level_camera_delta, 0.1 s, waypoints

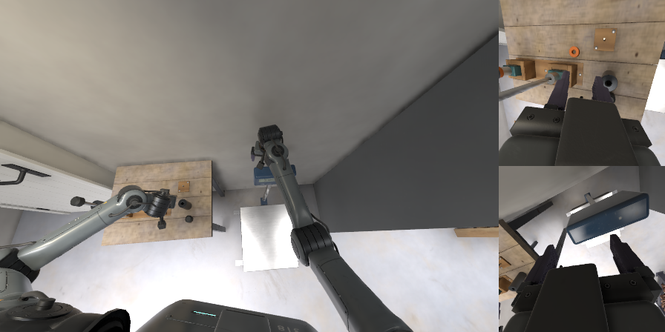R 70 763 330, 0 100 0, 99 0 -15, 94. L -370 801 159, -30 91 29, 95 32 -5, 42. Base. Camera 966, 0 93 36, 100 0 0

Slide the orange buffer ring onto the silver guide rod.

R500499500 L495531525518416494500 B500500500
